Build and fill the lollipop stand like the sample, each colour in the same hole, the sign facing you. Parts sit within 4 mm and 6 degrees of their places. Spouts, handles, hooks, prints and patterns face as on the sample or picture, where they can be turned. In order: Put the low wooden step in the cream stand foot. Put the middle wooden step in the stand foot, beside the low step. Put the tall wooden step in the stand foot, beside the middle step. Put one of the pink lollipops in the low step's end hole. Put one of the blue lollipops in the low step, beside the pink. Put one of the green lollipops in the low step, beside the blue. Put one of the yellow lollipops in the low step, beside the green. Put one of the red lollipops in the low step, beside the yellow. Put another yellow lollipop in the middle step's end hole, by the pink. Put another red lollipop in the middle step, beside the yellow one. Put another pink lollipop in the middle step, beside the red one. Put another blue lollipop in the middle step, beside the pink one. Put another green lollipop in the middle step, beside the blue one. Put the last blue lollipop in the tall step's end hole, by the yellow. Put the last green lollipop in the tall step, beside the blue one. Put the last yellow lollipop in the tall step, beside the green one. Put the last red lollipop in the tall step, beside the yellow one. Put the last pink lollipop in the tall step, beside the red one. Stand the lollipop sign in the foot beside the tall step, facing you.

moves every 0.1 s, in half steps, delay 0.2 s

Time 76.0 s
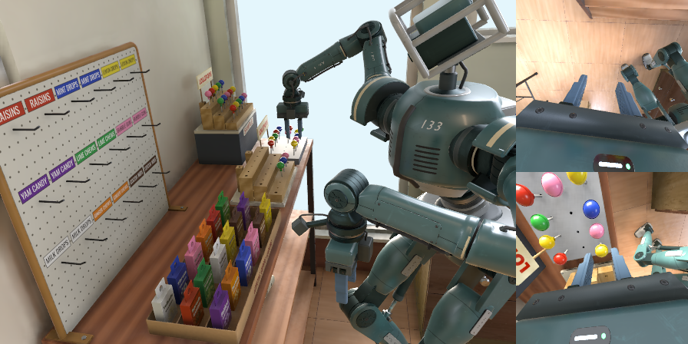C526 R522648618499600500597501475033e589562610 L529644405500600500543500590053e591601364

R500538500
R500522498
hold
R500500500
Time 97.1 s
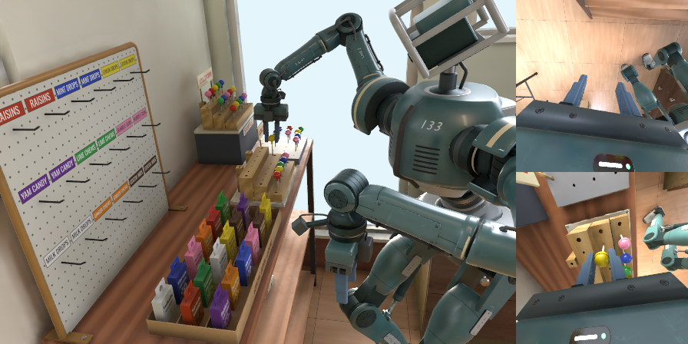C526 R501639590495600500597505475024e570554605 L529644405500600500543500590053e591601364

R500512500
R500512500
R500510500
R500510500
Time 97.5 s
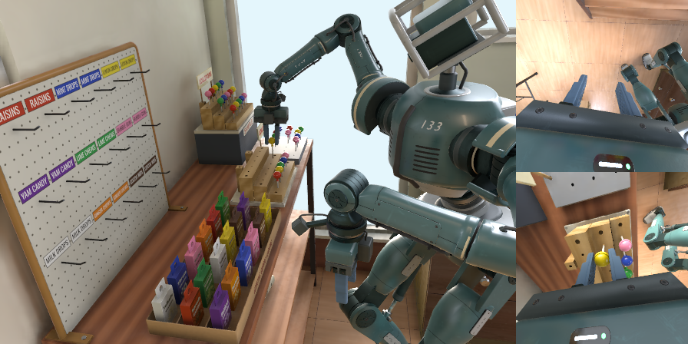C526 R501642590495600500597505475024e569554605 L529644405500600500543500590053e591601364

R500512500
R500512500
R500510500
R500510500
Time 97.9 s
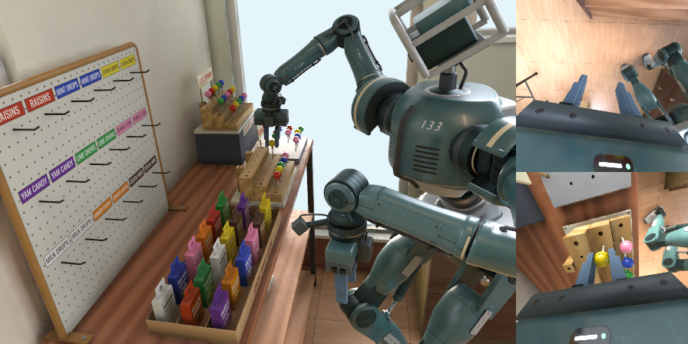C526 R501644590495600500597505475024e568555605 L529644405500600500543500590053e591601364

R500510500
R500510498
hold
R500502500
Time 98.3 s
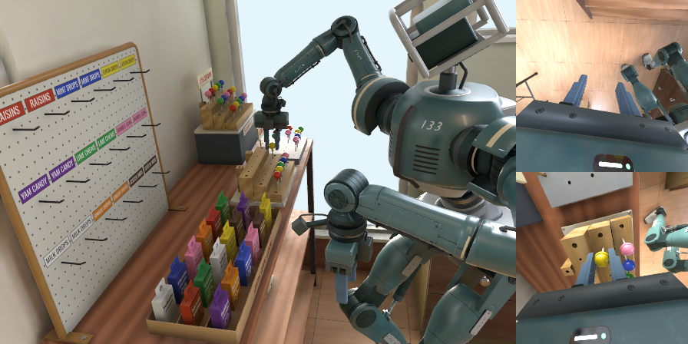C526 R501646590495600500597505475024e567556606 L529644405500600500543500590053e591601364

hold
hold
R500500500500498500509
hold
hold
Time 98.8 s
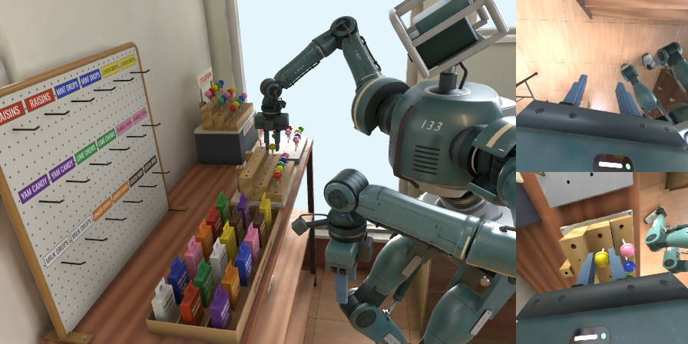C526 R501647590495600500597505476028e567556606 L529644405500600500543500590053e591601364

hold
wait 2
R500480500
R500458502
R503446510
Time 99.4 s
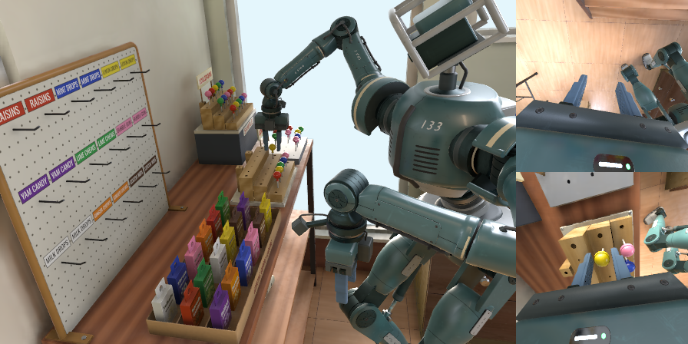C526 R501645590495600500597505476033e568556606 L529644405500600500543500590053e591601364

R509450525
R517464557
R526480584500502498500
R528494602500502496500
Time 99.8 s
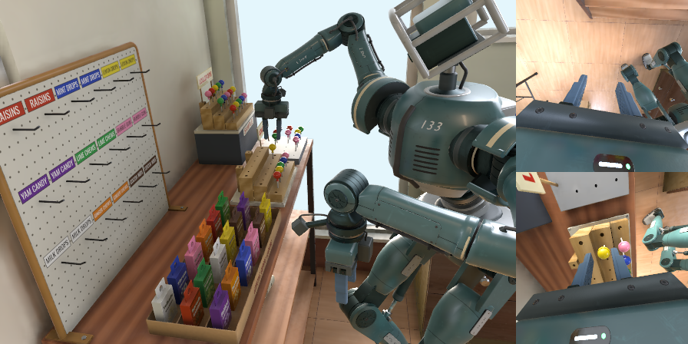C526 R502635596495600500597505476033e575553605 L529644405500600500543500590053e591601364

R527506606500500496500
R519516607500498496500
R513522608500500496500
R503528609500500496500
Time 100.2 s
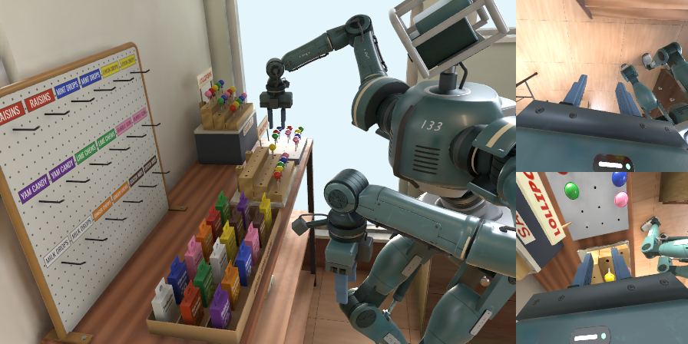C526 R508636618497600500597503476033e580557608 L529644405500600500543500590053e591601364

R497532606
R493536602500500498500
R492536594500500496500
R493532570
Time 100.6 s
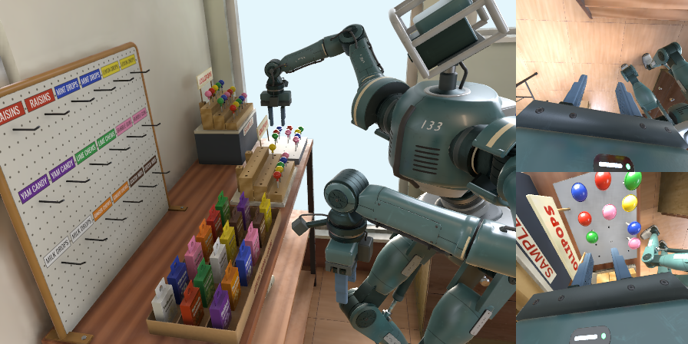C526 R508642640499600499597501476033e574566613 L529644405500600500543500590053e591601364

R495528544
R498516520
R497506508
R498500502502500500500
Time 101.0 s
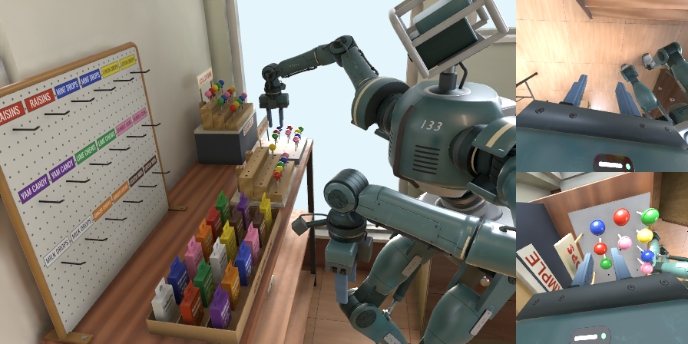C526 R507647651500600499597500476033e569573615 L529644405500600500543500590053e591601364

hold
R500502500
R500516500
R498534500
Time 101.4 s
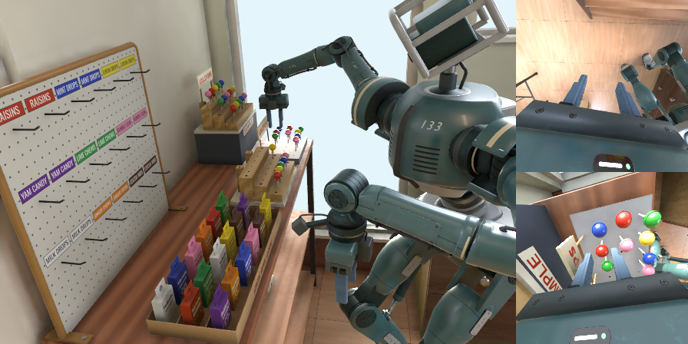C526 R506648651500600500597500476033e569573615 L529644405500600500543500590053e591601364

R498542500
R500538500
R500522500
R500510500
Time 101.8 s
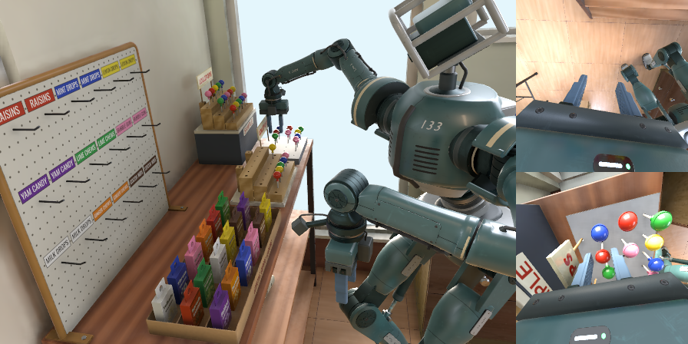C526 R506656651500600500597500476033e567575616 L529644405500600500543500590053e591601364

hold
R500500500500500500489
hold
hold
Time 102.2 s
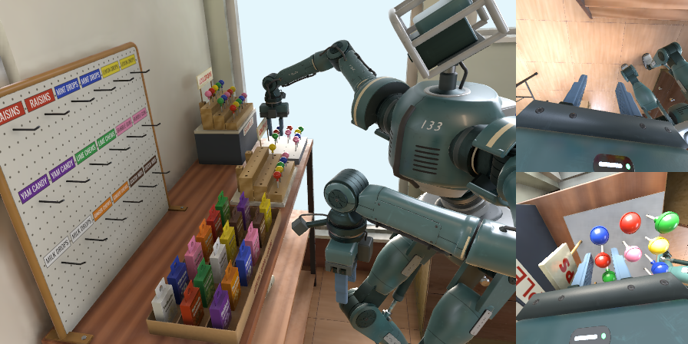C526 R506656651500600500597500476025e567576616 L529644405500600500543500590053e591601364

R500498500500500500496
hold
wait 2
R500482498
R500460496
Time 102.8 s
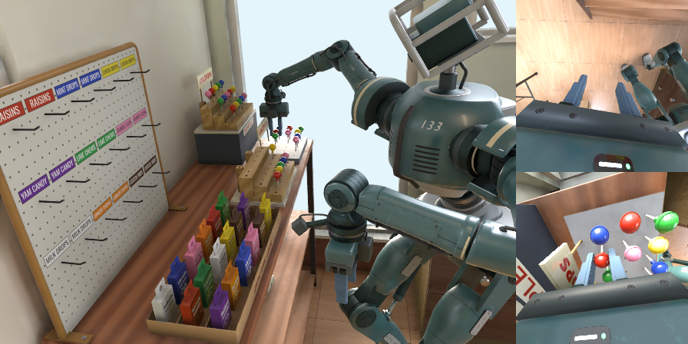C526 R506656651500600500597500476024e567576616 L529644405500600500543500590053e591601364

R500432496
R499412494
R498402484
R496402469
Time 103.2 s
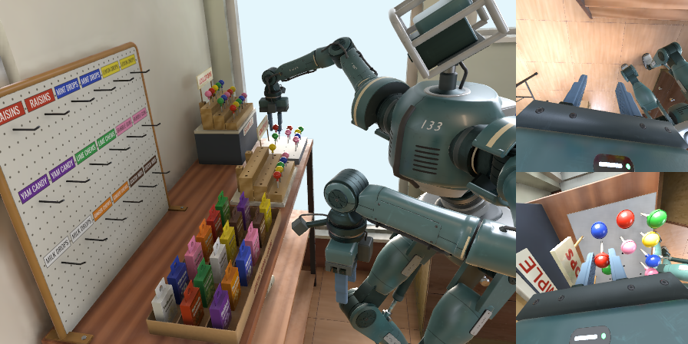C526 R506643650500600500597500476024e569571615 L529644405500600500543500590053e591601364

R493414445
R491432424
R489454408498500500500
R488470400
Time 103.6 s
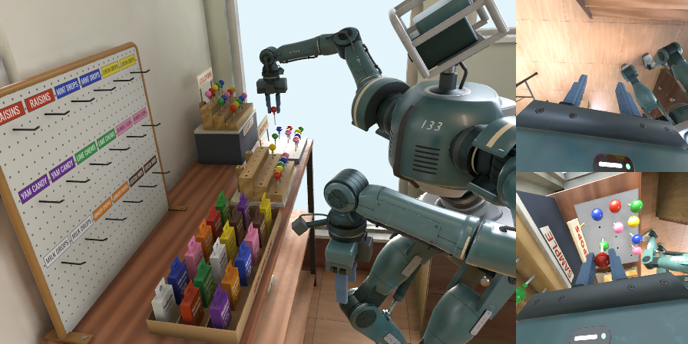C526 R505625640500600501597500476024e573562611 L529644405500600500543500590053e591601364

R487484396e509466479
R487490394e503468478
R487492392498500502500e498474482
R487494394e494480483
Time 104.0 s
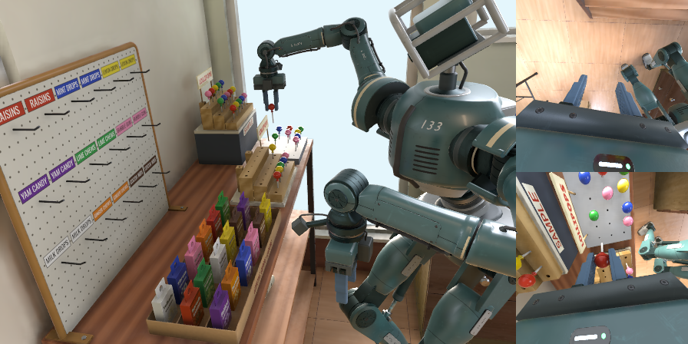C526 R502621618500600500597500476024e575555606 L529644405500600500543500590053e591601364

R487496394e488480482
R487500392496500500500e480482483
R487514396
R490532406
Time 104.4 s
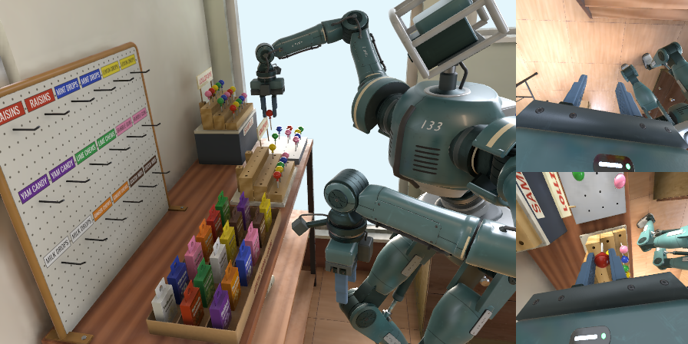C526 R500620595500600499597500476024e573550602 L529644405500600500543500590053e591601364

R493558431
R495572457
R497568477
R499550492
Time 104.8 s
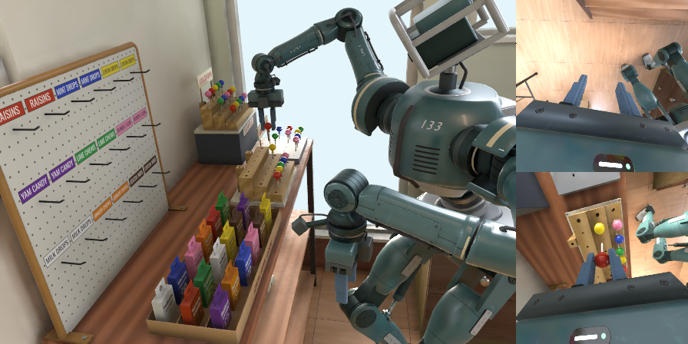C526 R498631580500600499597499476024e566550601 L529644405500600500543500590053e591601364

R500526498
hold
hold
hold
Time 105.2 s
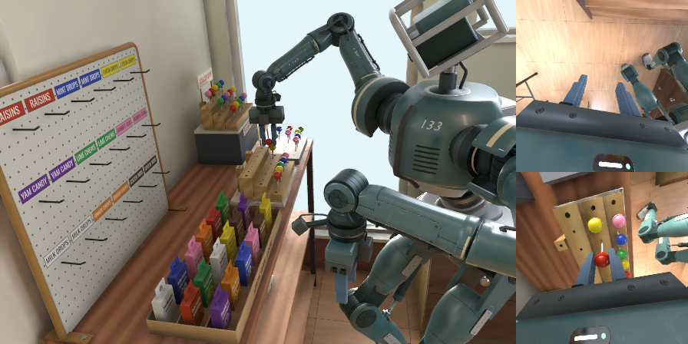C526 R498637579500600498597499476024e563552602 L529644405500600500543500590053e591601364

R498502502
R498506502
R498510500
R498512500
R500512500
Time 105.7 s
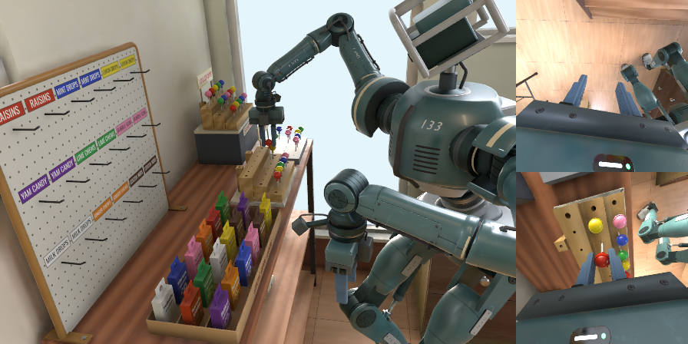C526 R498638579500600498597499476024e562553602 L529644405500600500543500590053e591601364

R500512500e497498496
R500512500
R500512500
R500510500
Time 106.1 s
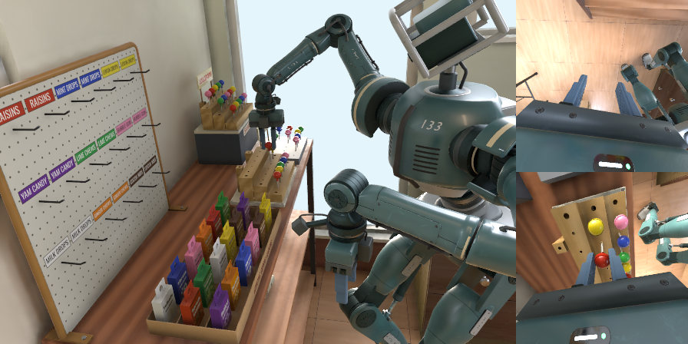C526 R498641579500600498597499476024e561553602 L529644405500600500543500590053e591601364

R502510500500500502500
R500510500
R500510500
R502510500502500502500
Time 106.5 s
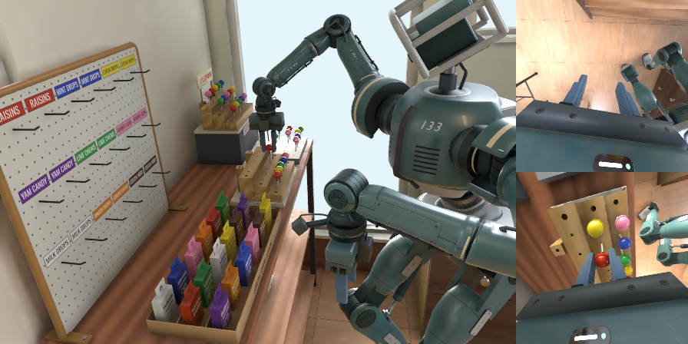C526 R498643579499600498597500476024e561554602 L529644405500600500543500590053e591601364

R502510500
R500510500
R500512500
hold
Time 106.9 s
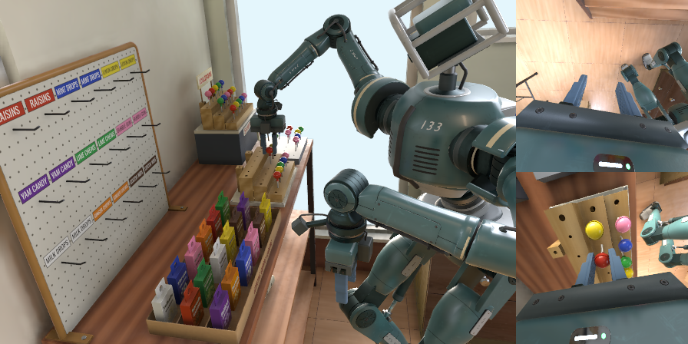C526 R498645579498600499597501476024e560554602 L529644405500600500543500590053e591601364

R500504500
hold
hold
hold
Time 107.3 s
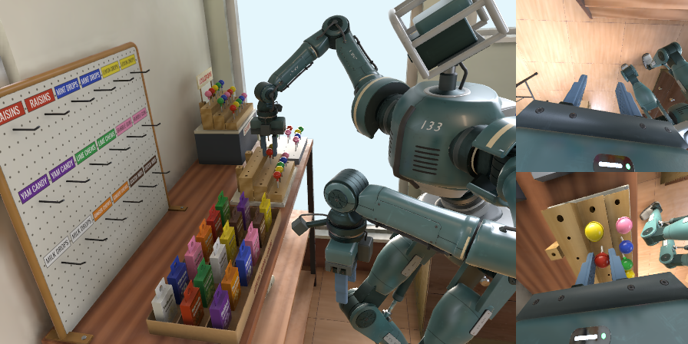C526 R498647579498600499597501476024e560554602 L529644405500600500543500590053e591601364

R500500500500500500510
R500500500500500500509
hold
hold
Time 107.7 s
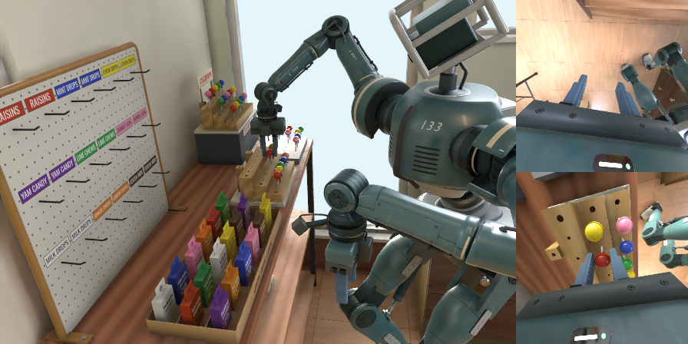C526 R498647579498600499597501476034e560554602 L529644405500600500543500590053e591601364

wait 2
R500482500
R502462502
R503450506
R510450517
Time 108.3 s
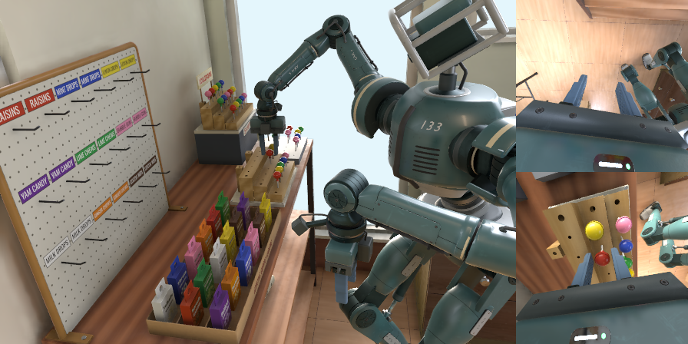C526 R498642579498600499597502476033e562553602 L529644405500600500543500590053e591601364

R523458543
R536468567
R546480584
R549492591500500498500
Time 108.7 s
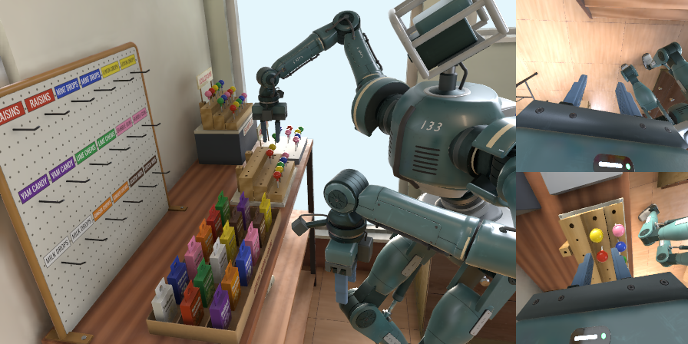C526 R504634590498600499597502476033e572551603 L529644405500600500543500590053e591601364

R549506591
R549520591502500498500
R547532589e530506506
R546540584502500498500e521510507
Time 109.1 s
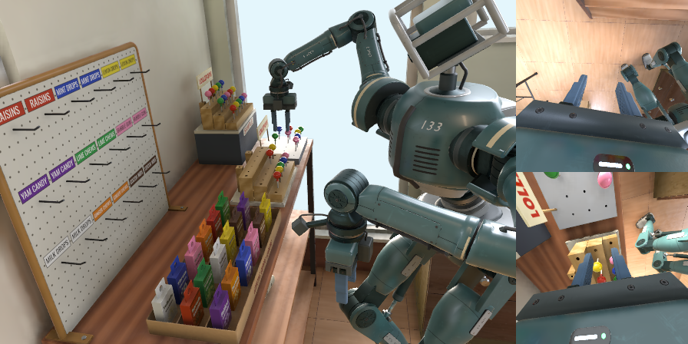C526 R513635606499600499597501476033e583553605 L529644405500600500543500590053e591601364

R542544580
R537544571502500498500
R528538552
R518530532
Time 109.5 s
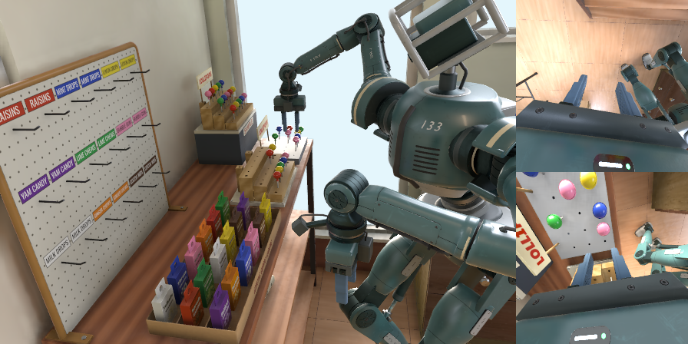C526 R523645625500600500597500476033e587556607 L529644405500600500543500590053e591601364

R508516515
hold
R500500500
hold
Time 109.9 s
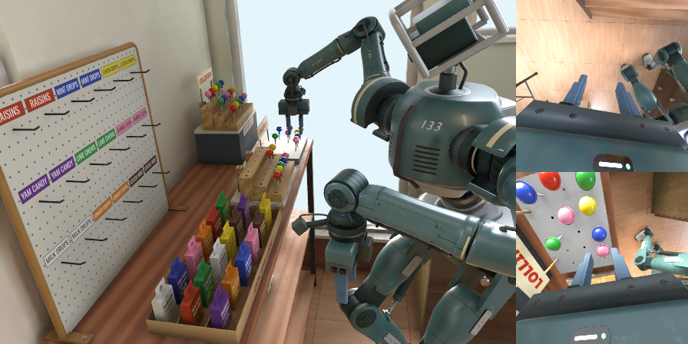C526 R524648628500600500597500476033e587558608 L529644405500600500543500590053e591601364

R500502500
R502516498
R504534499
R502542498
R500538500
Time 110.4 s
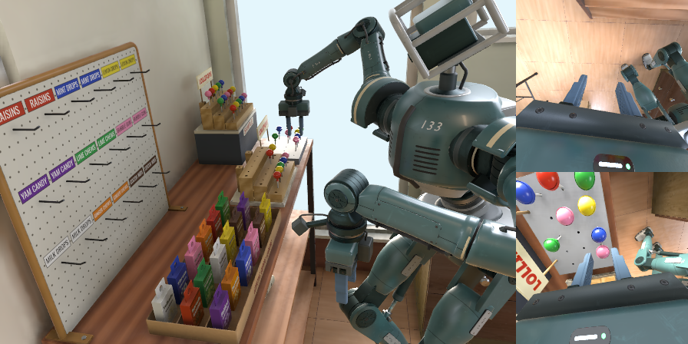C526 R525651628500600500597500476033e587559609 L529644405500600500543500590053e591601364

R500522500
R500508500
hold
R500500500500500500489
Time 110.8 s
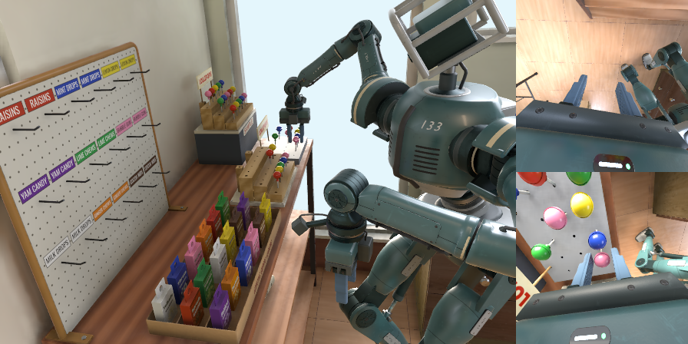C526 R525656628500600500597500476033e585561610 L529644405500600500543500590053e591601364

hold
hold
R500500500500500500496
hold
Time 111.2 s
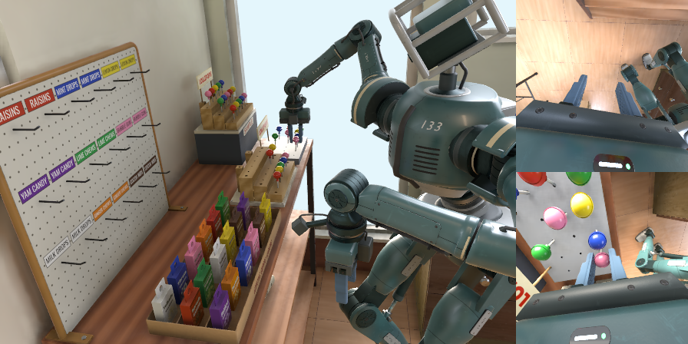C526 R524656628500600500597500476024e585561610 L529644405500600500543500590053e591601364

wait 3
R502480500
R504460500
R502446498
R499442490
R486442466500500498500
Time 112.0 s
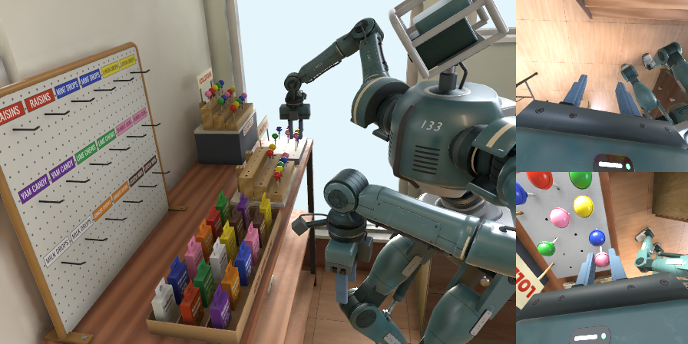C526 R525648627499600500597501476024e588558608 L529644405500600500543500590053e591601364

R477444439
R468446419498500498500e495486491
R465450411498500498500e499512510
R461454407498500498500e490520517
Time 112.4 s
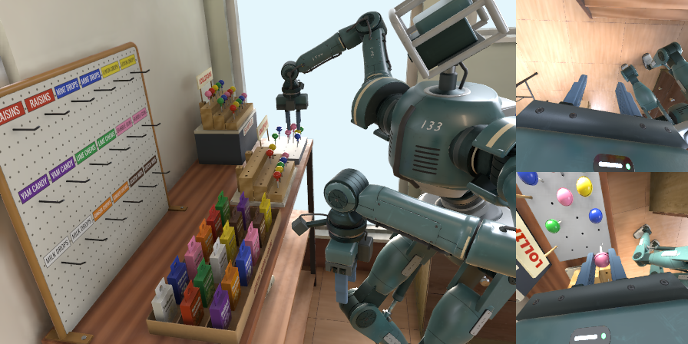C526 R520636614501600500597499476024e588553605 L529644405500600500543500590053e591601364

R461456407e473506507
R460458404498500498500
R458460404499500496500
R453464407
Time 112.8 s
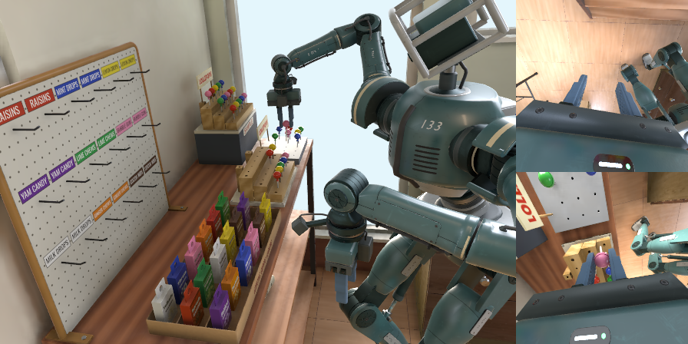C526 R512627594503600500597497476024e583555606 L529644405500600500543500590053e591601364

R448470413498500498500
R445488421497500496500e421494484
R448512435
R459548455498500498500
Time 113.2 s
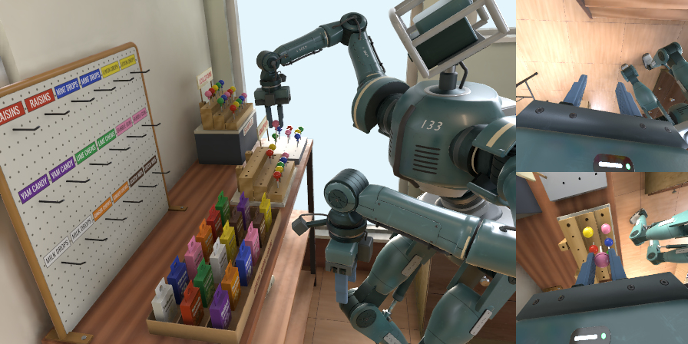C526 R503622578506600500597494476024e568553604 L529644405500600499543500590053e591601364

R473572472
R488572486
R495552495
R500528500
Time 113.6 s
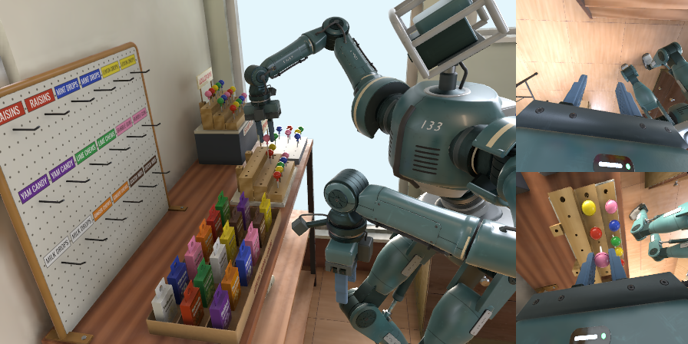C526 R496635571507600499597492476024e557556603 L528644405500600500543500590053e591601364

hold
hold
hold
R500502500
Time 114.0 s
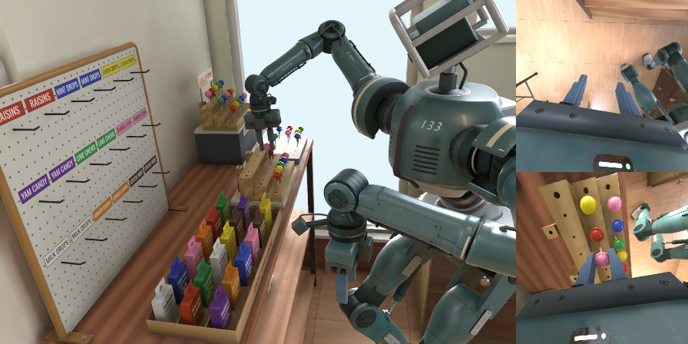C526 R496638571507600499597493476024e556558603 L529644405500600500543500590053e591601364

R498506500
R498510500
R498510500
R500510500
R500512500
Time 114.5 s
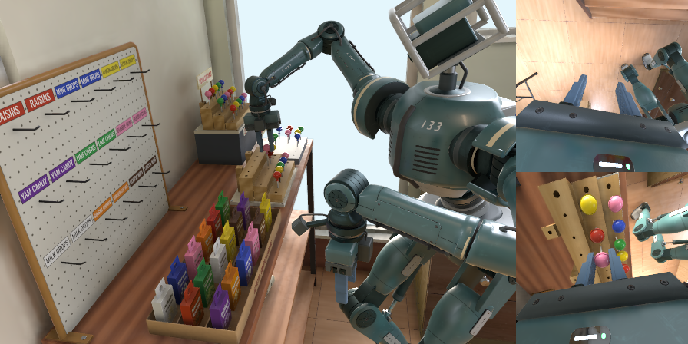C526 R496640571507600499597493476024e555558604 L529644405500600500543500590053e591601364

R500512500
R500512500
R500512500
R500510500
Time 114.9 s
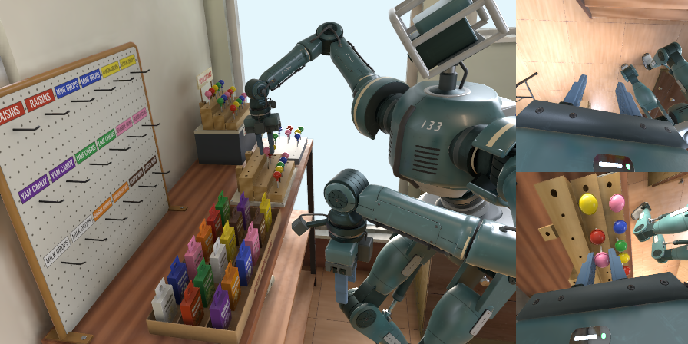C526 R496642571507600499597493476024e554559604 L529644405500600500543500590053e591601364

R500510500
R502510498500500502500e498498498
R502510498e500496498
R500510500500500502500
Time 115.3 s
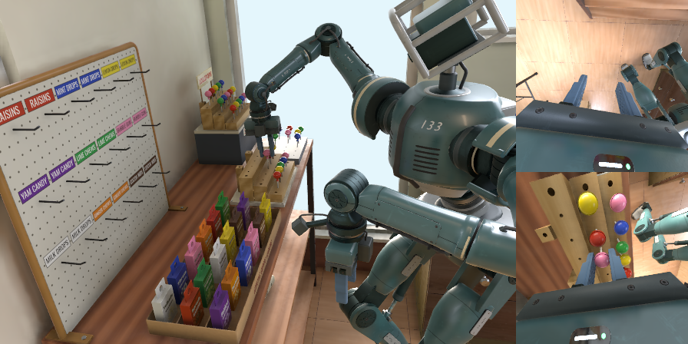C526 R496644571507600499597493476024e553559604 L529644405500600500543500590053e591601364

R500510500
R500510500
R500508500
hold
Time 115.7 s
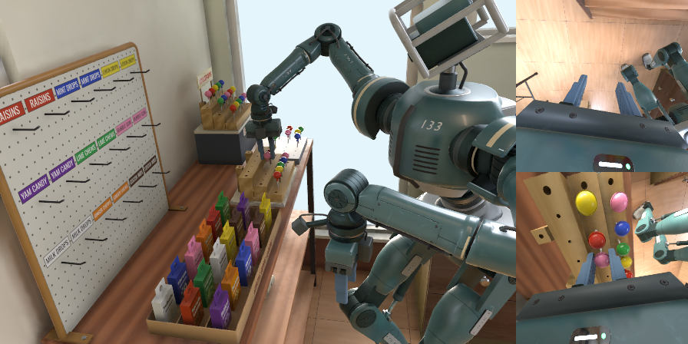C526 R496646571506600499597494476024e553560604 L529644405500600500543500590053e591601364

hold
hold
R500500500500500500510
R500500500500500500509
hold
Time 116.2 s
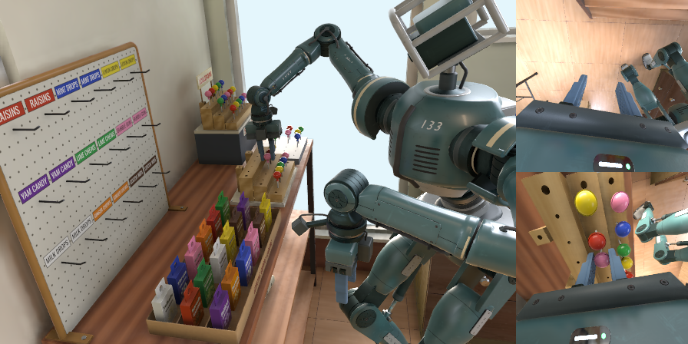C526 R496647571506600499597494476028e553560604 L529644405500600500543500590053e591601364

hold
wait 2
R500480500
R500460502
R503448508
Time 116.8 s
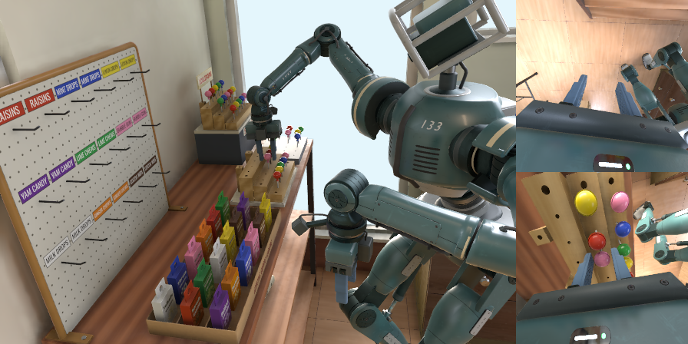C526 R496646571506600499597494476033e553560604 L529644405500600500543500590053e591601364

R509450521500500502500
R522462549
R537474575
R545490592502500502500
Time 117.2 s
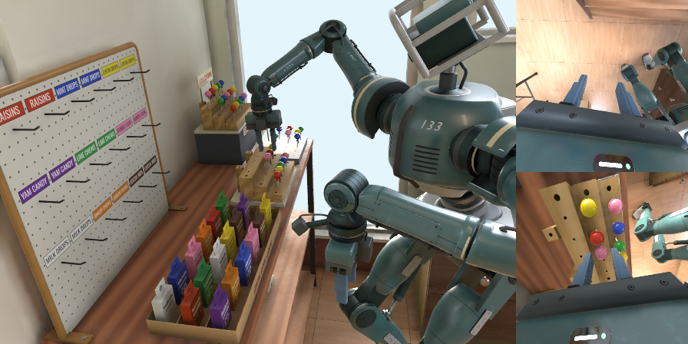C526 R498636574505600498597495476033e561557605 L529644405500600500543500590053e591601364

R546500598
R546508598502500502500
R546514598
R546518598
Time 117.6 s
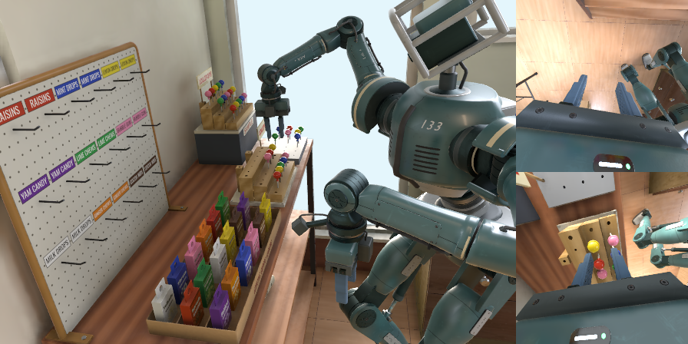C526 R508635596503600499597497476033e576556607 L529644405500600500543500590053e591601364

R546522596502500500500
R546526596502500502500
R545530594
R543532592502500502500
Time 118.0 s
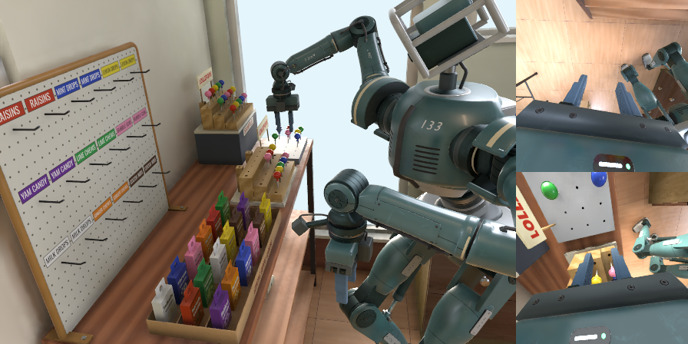C526 R516638614502600499597498476033e586558608 L529644405500600500543500590053e591601364

R538532583
R531528562
R519522541502498500500
R508512519
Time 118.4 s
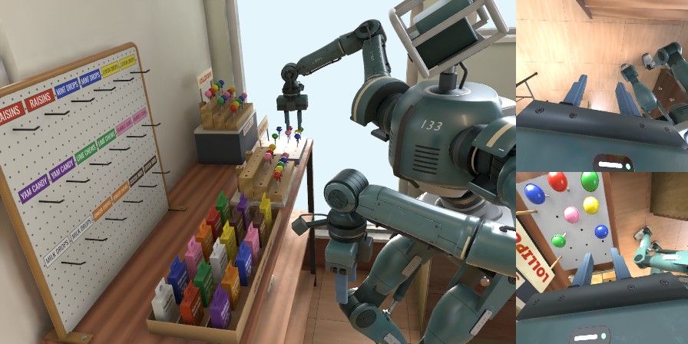C526 R525645632500600499597500476033e590562610 L529644405500600500543500590053e591601364

R503504506502500500500
hold
R500500500
R498504500
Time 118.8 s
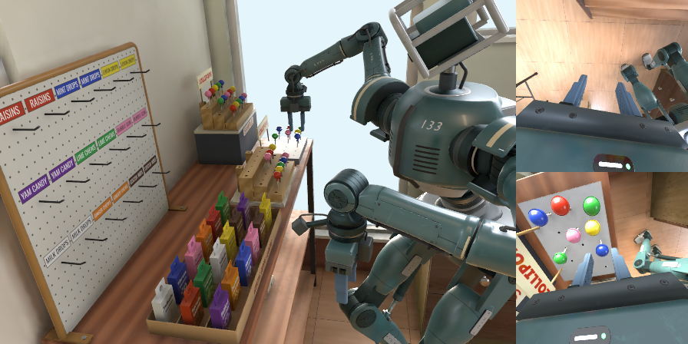C526 R527647636500600500597500476033e591563611 L529644405500600500543500590053e591601364

R500518498
R502534498
R500542498
R498538500
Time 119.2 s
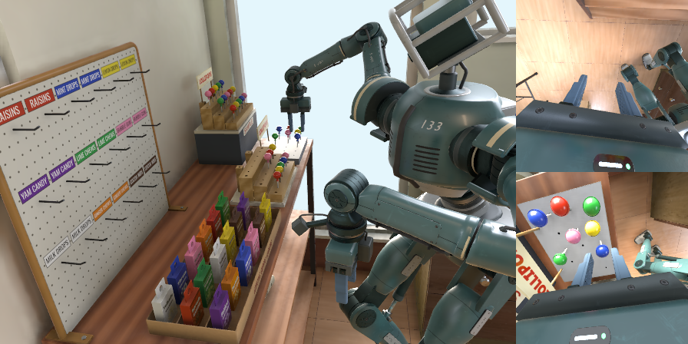C526 R527651636500600500597500476033e590564611 L529644405500600500543500590053e591601364

R500524500
hold
hold
R500498500500500500489
